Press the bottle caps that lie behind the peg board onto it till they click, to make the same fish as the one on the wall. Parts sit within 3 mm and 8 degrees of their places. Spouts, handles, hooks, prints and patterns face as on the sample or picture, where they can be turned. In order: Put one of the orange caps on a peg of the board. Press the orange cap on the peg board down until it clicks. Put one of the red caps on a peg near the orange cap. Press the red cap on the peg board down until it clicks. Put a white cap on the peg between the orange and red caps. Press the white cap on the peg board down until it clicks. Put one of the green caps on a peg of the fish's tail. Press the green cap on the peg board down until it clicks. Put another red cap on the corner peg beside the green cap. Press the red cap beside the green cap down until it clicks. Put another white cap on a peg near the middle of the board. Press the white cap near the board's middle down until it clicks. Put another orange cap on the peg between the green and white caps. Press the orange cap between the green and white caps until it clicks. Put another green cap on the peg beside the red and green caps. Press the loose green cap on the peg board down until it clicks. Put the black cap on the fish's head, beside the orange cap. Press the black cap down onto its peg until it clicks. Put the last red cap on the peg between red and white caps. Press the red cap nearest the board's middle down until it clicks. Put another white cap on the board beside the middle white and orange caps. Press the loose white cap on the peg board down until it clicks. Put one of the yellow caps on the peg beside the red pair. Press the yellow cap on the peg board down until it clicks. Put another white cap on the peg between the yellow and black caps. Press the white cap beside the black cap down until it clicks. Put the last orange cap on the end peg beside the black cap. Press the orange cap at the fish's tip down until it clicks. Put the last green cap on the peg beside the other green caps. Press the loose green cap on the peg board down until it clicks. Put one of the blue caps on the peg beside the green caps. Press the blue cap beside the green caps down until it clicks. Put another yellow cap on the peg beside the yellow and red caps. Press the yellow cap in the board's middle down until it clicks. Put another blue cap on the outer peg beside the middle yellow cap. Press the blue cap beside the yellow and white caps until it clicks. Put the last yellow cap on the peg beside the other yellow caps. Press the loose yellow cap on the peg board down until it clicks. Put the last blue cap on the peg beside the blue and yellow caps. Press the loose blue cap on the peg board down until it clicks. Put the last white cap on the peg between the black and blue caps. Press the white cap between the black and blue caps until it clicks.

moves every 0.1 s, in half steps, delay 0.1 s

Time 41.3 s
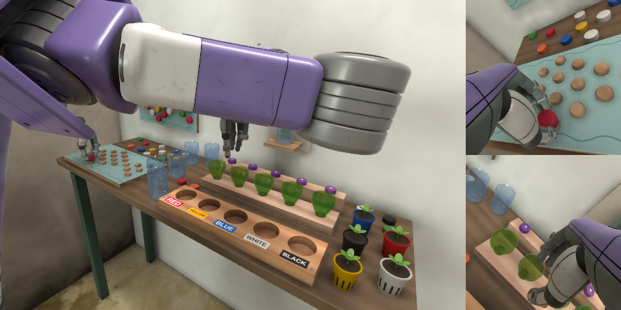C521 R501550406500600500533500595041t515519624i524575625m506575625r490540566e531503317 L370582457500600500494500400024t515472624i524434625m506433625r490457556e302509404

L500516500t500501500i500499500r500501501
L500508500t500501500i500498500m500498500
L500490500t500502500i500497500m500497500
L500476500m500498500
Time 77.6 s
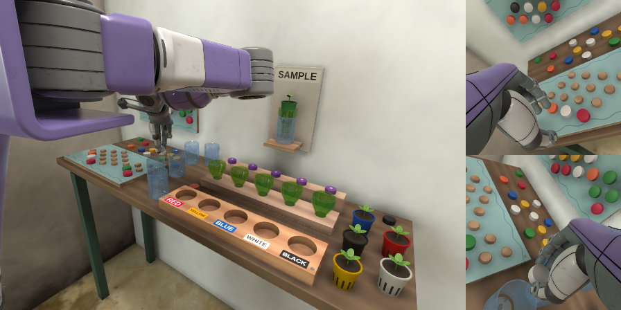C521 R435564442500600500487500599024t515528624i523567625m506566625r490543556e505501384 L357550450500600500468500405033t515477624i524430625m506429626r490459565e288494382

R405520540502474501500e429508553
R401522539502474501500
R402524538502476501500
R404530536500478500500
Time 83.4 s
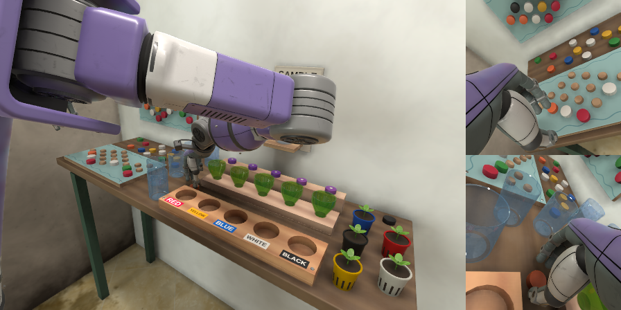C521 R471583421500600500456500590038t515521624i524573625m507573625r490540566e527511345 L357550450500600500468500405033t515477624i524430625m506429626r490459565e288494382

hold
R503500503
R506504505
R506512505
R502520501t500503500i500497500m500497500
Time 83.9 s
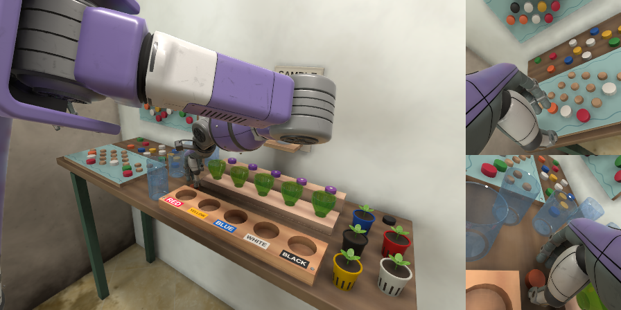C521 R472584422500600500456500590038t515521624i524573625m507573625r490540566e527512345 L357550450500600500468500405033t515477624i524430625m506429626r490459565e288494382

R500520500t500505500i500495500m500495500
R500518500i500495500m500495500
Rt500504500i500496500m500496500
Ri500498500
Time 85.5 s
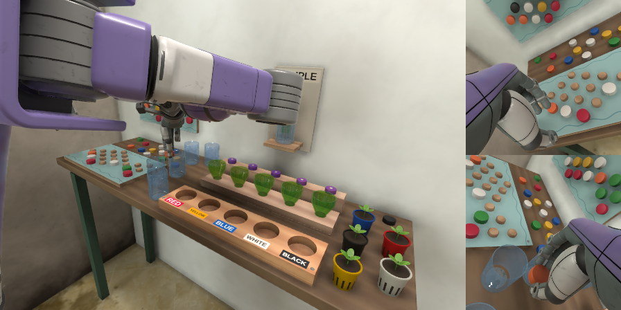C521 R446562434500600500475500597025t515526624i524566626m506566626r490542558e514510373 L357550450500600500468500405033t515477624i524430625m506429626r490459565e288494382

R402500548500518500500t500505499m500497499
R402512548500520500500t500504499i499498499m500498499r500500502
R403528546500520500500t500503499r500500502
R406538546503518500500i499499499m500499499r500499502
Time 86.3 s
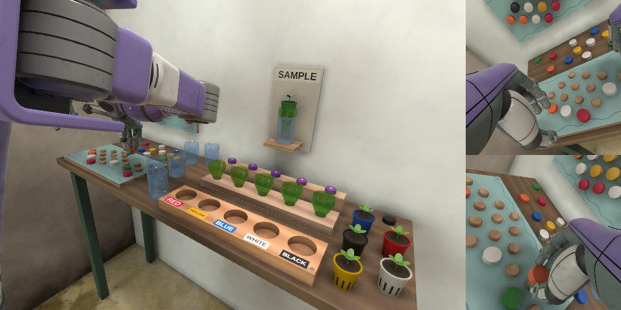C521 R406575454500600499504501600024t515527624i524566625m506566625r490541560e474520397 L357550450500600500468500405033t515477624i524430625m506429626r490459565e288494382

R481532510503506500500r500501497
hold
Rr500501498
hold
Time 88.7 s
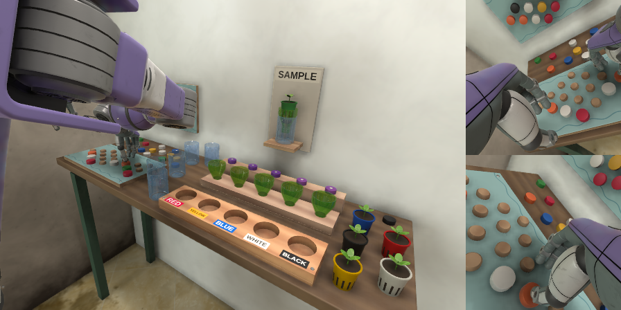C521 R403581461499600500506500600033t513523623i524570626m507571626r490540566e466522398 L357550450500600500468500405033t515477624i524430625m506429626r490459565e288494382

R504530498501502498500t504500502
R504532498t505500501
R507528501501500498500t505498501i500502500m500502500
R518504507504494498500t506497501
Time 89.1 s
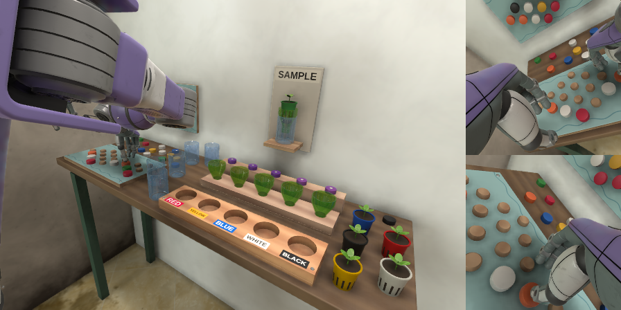C521 R403581461499600499506501600033t513523624i524571626m507571626r490540566e466522398 L357550450500600500468500405033t515477624i524430625m506429626r490459565e288494382

R533480517504488498500t505497501
R557478535504480498500t501498500
R576492549503474500500t498500500e552488489
R587512555502470501500t497500499e547498488
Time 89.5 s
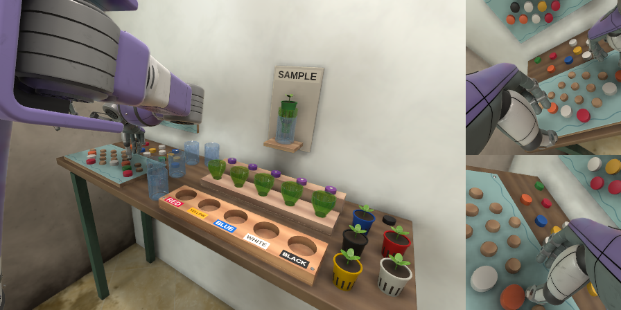C521 R412578466501600500495500600038t518520625i524572626m507573626r490540566e475518397 L357550450500600500468500405033t515477624i524430625m506429626r490459565e288494382

R584522553502470501500
R567522544500476500500
R549516531500480500500t499500500
R525510516
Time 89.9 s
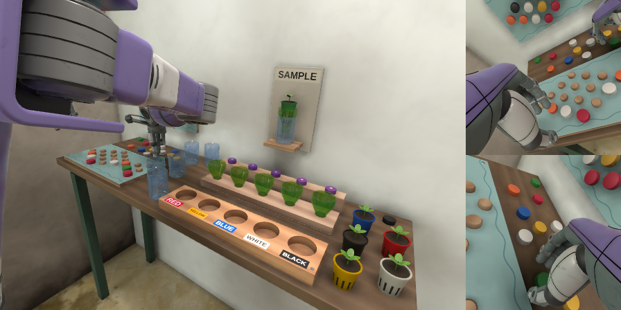C521 R429583477500600499474501596038t515520624i524572626m507573626r490540566e480518395 L357550450500600500468500405033t515477624i524430625m506429626r490459565e288494382

hold
hold
R500500500
R500502500
R500512500
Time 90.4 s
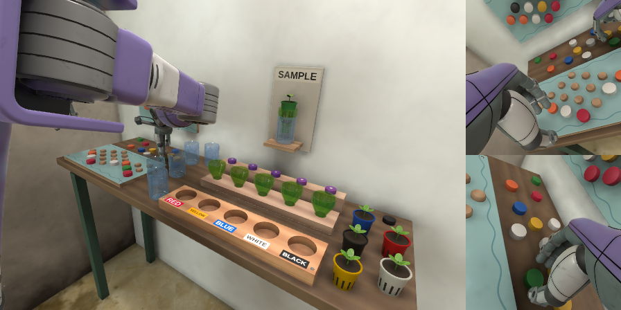C521 R430583478500600500472500596038t515520624i524572626m507573626r490540566e480518395 L357550450500600500468500405033t515477624i524430625m506429626r490459565e288494382

R499522502t500503500i500496500m500496500
R499524502t500505500i500494500m500494500
R500520500t500505500i500494500m500494500
Rt500505500
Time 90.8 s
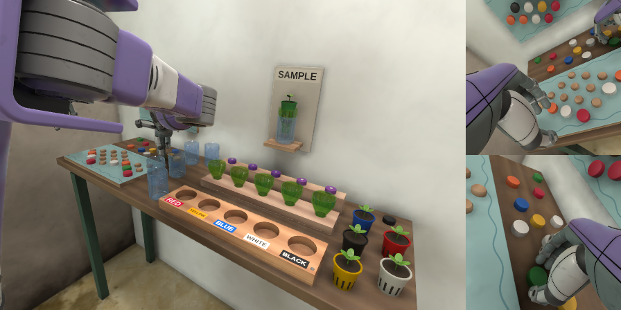C521 R430587478500600500472500596029t515524624i524568626m507568626r490540566e478520395 L357550450500600500468500405033t515477624i524430625m506429626r490459565e288494382

Rt500504499i500497499m500498499
Rt501508498i499495498m500496498r500500498
R500498497t501511497i499494498m500495498r500500497
R498484490500504500500r500500497
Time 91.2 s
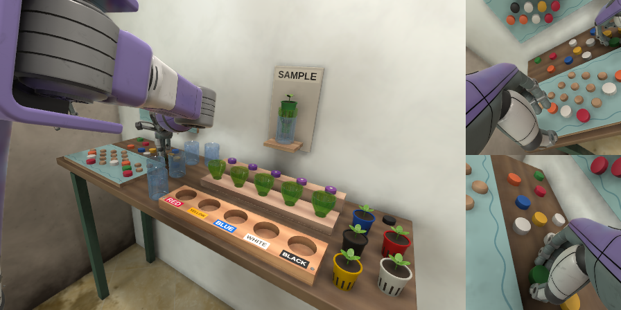C521 R430587478500600500472500596025t515526624i524566625m507566625r490541564e478520395 L357550450500600500468500405033t515477624i524430625m506429626r490459565e288494382

R493468478500508500500i499494499m499495499r500500497
R485460453500514500500r500500497
R479462429500520500500m500495498r500500497
R475470418500522500500
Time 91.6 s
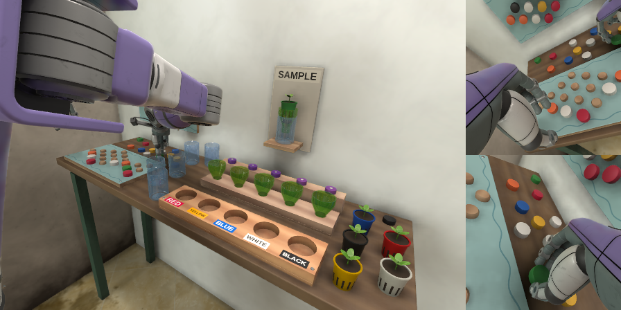C521 R428581471500600500480500598024t515527624i524566625m506566625r490541561e485518393 L357550450500600500468500405033t515477624i524430625m506429626r490459565e288494382

R472476413500522500500r500501497
R472488413498524499500
R475498416497524500500
R479510432497520500500r500501498e495528490
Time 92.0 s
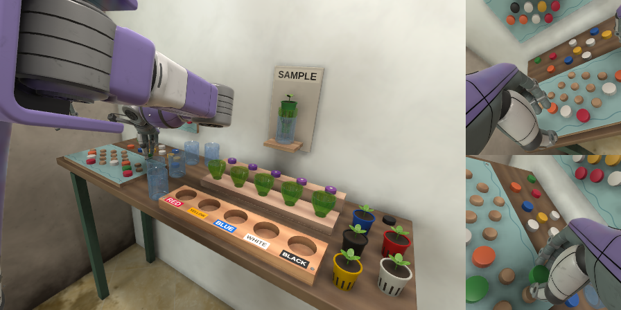C521 R422577453500600501497499600024t515526624i524565625m506566625r490541558e489520390 L357550450500600500468500405033t515477624i524430625m506429626r490459565e288494382

R485516453498516499500
R491512474
R496504492
hold
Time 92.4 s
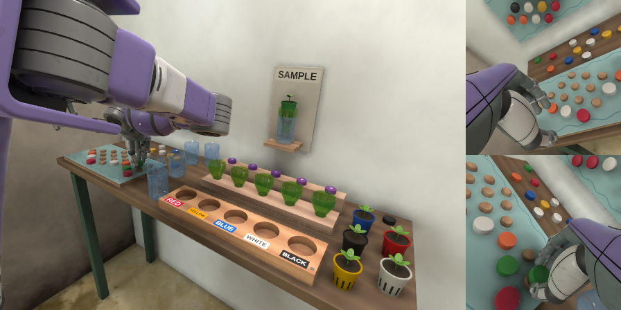C521 R420579444500600500506500600024t515526624i524565625m506566625r490542556e488523389 L357550450500600500468500405033t515477624i524430625m506429626r490459565e288494382

hold
R497510500
R497518500t500508498i500495499m500497499r500501500
R498522499t500503500i500498500m500499500r500501500
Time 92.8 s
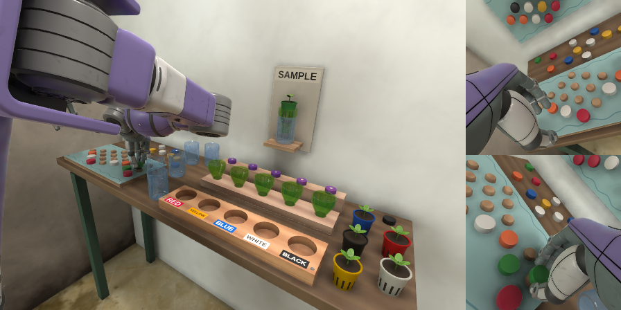C521 R419581444500600500506500600025t515526624i524565626m506566625r490543556e487524389 L357550450500600500468500405033t515477624i524430625m506429626r490459565e288494382

R500520500t500499500i500501500m500501500r500499500
R500516500t500499500i499502500m500501500r500499500
R500506500t500498500m500502500
R500488500t500498500i500502500m500502500
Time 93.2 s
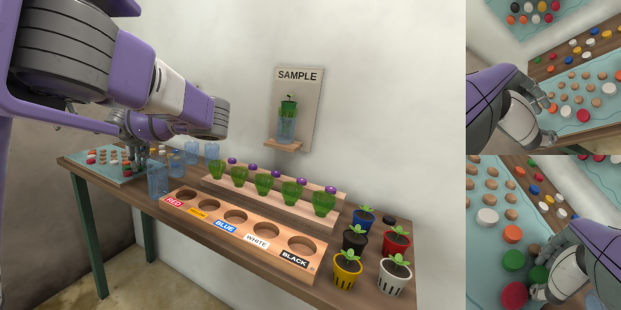C521 R419584444500600500506500600028t515524624i523567626m506568625r490542556e487526389 L357550450500600500468500405033t515477624i524430625m506429626r490459565e288494382

R500474503
R501474517t501500500i500503500m500502500r500500502
R503486531t501500500r500499505
R503500531t499500500r500499506
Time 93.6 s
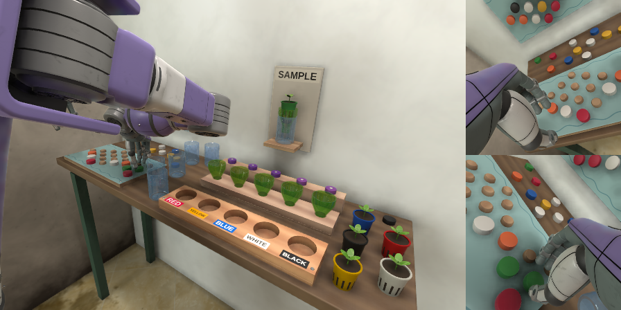C521 R419579448500600500506500600032t516523624i523570626m506570625r490542558e486523390 L357550450500600500468500405033t515477624i524430625m506429626r490459565e288494382

R502510520t499500500r500499506
R499520510r500499505
R500526503
R501528498
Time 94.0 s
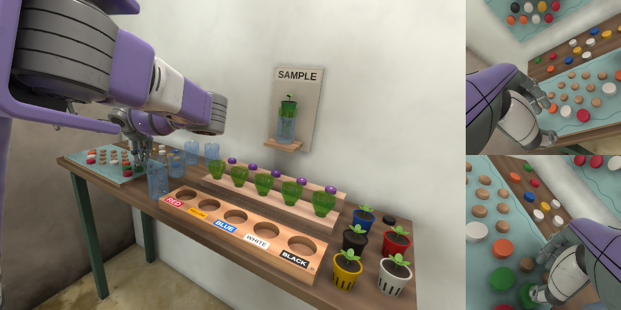C521 R419581451500600500506500600033t514523624i523571626m507570625r490540565e485523391 L357550450500600500468500405033t515477624i524430625m506429626r490459565e288494382

R504532498r500500501
R504532498t502500501
hold
Rt503501501
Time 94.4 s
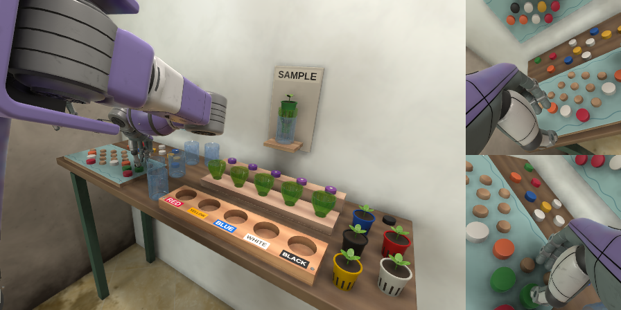C521 R419581451499600499506501600033t513522624i523571626m507570625r490540566e485523391 L357550450500600500468500405033t515477624i524430625m506429626r490459565e288494382

hold
R505524497t504498501i500502499m500503500
R514492496503504500500t504498502i500502500
R525456495503506500500t504497502
R547424490504510498500t501498501
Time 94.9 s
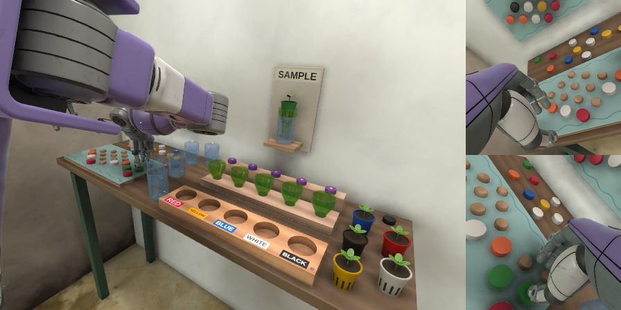C521 R422578450499600499508501600038t517521625i523573626m507573625r490540566e487522391 L357550450500600500468500405033t515477624i524430625m506429626r490459565e288494382

R569420480503516500500t498500499
R583436471500520500500
R589448466500520500500
R593460461500520500500
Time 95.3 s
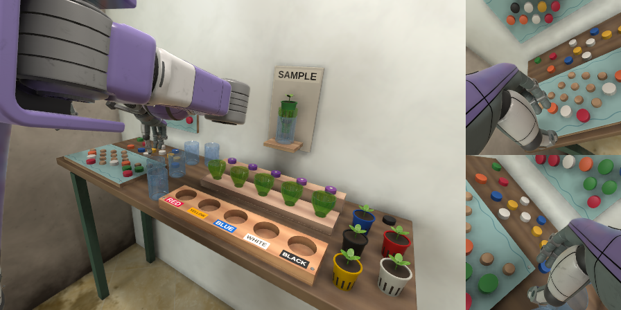C521 R438563445499600501521500598038t515521624i523573626m507573625r490540566e501514385 L357550450500600500468500405033t515477624i524430625m506429626r490459565e288494382

R597470454498522499500
R600480454498522499500
R600486454498520499500
R603492453498520499500
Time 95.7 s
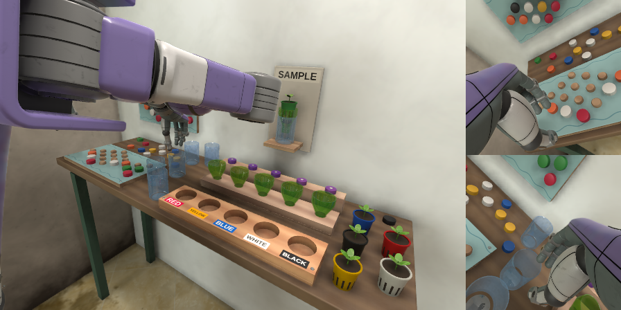C521 R459558435500600500535500594038t515521624i523573626m507573625r490540566e515510371 L357550450500600500468500405033t515477624i524430625m506429626r490459565e288494382

R603496453498520499500
R601500455500518500500
R600500456500518500500
R602502458500518500500
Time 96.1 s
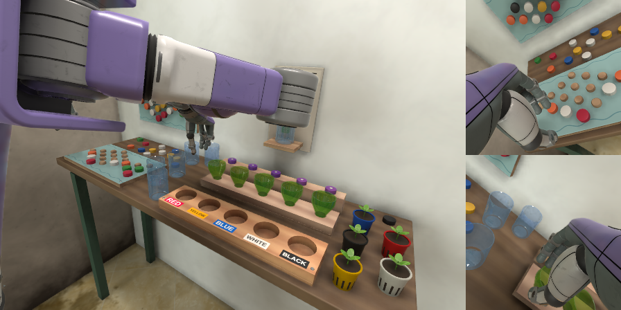C521 R481558426500600501548500588038t515521624i523573626m507573625r490540566e526507353 L357550450500600500468500405033t515477624i524430625m506429626r490459565e288494382

R600506459498518499500
R602508460498518499500
R605508460500518500500
R603510462500518500500
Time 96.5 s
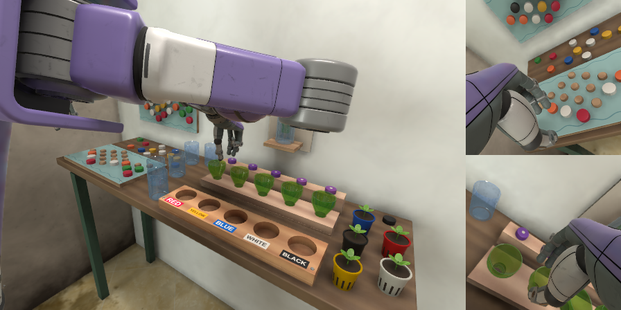C521 R503559417500600500559500580038t515521624i523573626m507573625r490540566e531504334 L357550450500600500468500405033t515477624i524430625m506429626r490459565e288494382

R602510463500516500500
R604510465500516500500
R606512464500516500500
R602512466500518500500
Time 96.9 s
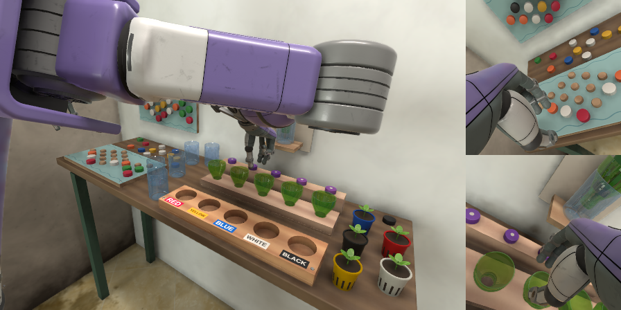C521 R524561410500600500568500573038t515521624i523573626m507573625r490540566e531500320 L357550450500600500468500405033t515477624i524430625m506429626r490459565e288494382

R607512467498518499500
R604512470498518499500
R606514472500518500500
R606516472501518498500
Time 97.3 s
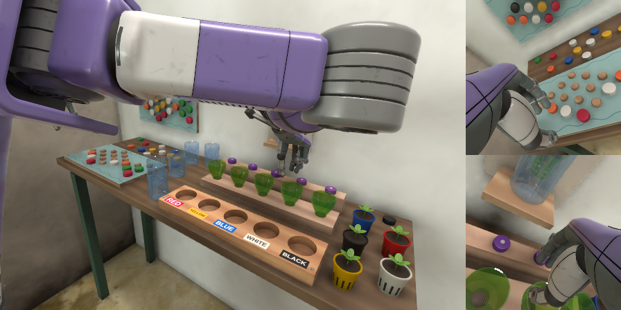C521 R547564403499600500578501563038t515521624i523573626m507573625r490540566e531498313 L357550450500600500468500405033t515477624i524430625m506429626r490459565e288494382

R607516473501518498500
R604518473500518500500
R604520476500518500500
R604520476501518498500
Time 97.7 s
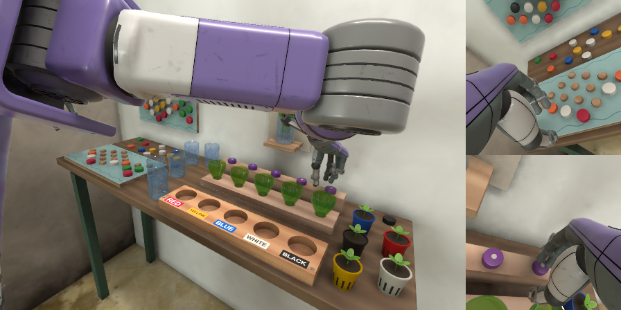C521 R573568397499600500586501551038t515521624i523573626m507573625r490540566e531499314 L357550450500600500468500405033t515477624i524430625m506429626r490459565e288494382

R604522476500520497500
R602526476500520497500e503512537
R600530478500520500500
R602536476501520498500
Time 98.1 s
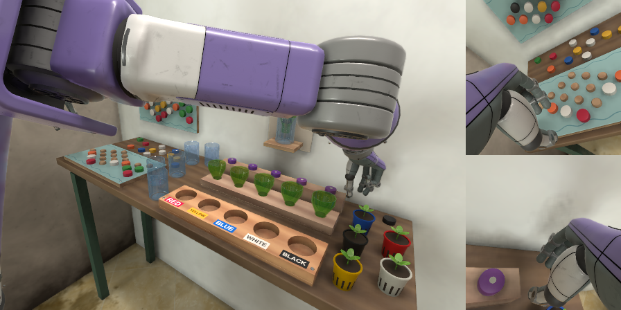C521 R592573392499600500592501539038t515521624i523573626m507573625r490540566e531502321 L357550450500600500468500405033t515477624i524430625m506429626r490459565e288494382

R592544475500518497500
R573544476500516497500
R548540480498510499500
R525526489498506499500
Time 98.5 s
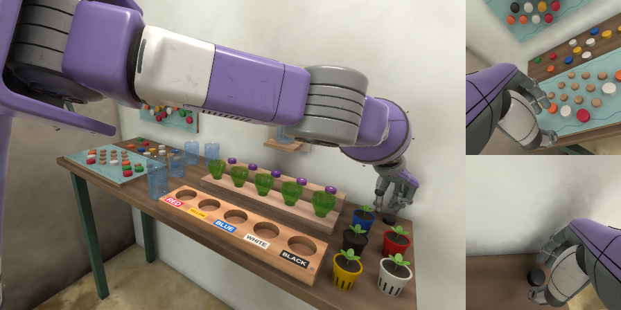C521 R608582387500600500596500529038t515521624i523573626m507573625r490540566e530509334 L357550450500600500468500405033t515477624i524430625m506429626r490459565e288494382

hold
hold
hold
hold
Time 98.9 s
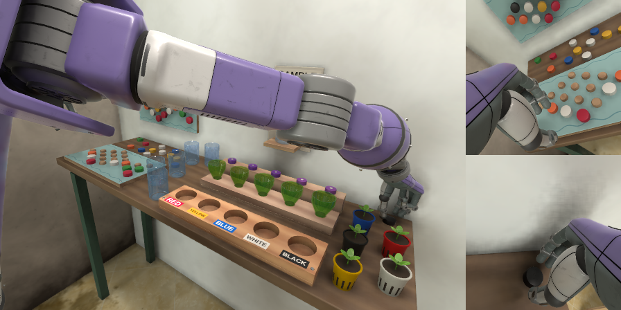C521 R609583386500600500596500528038t515521624i523573626m507573625r490540566e529510336 L357550450500600500468500405033t515477624i524430625m506429626r490459565e288494382

R502500501
R500500503
R500500503
hold
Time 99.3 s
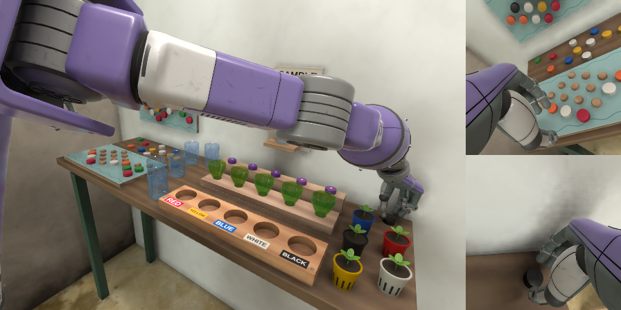C521 R609583387500600500596500528038t515521624i523573626m507573625r490540566e529511336 L357550450500600500468500405033t515477624i524430625m506429626r490459565e288494382

hold
R502512501
R504522501t500503500i500496500m500497500
R503524500t500505500i500494500m500495500
R501518498i500494500m500495500
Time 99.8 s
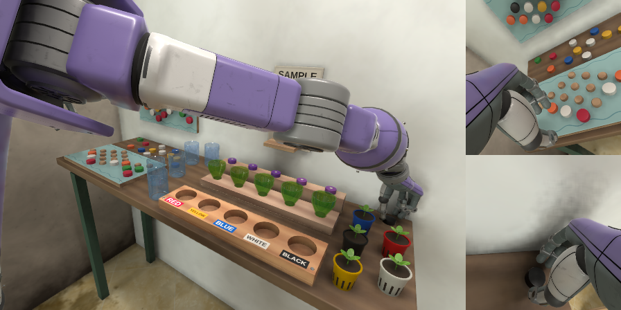C521 R609586387500600500596500528034t515522624i523571626m507572625r490540566e528513339 L357550450500600500468500405033t515477624i524430625m506429626r490459565e288494382

R500510500t500504500m500495500
R500504500i500497499m500498499
Rt500507499i500495499m500498499r500500498
R497496500t500509498i500495499m500497499r500500497
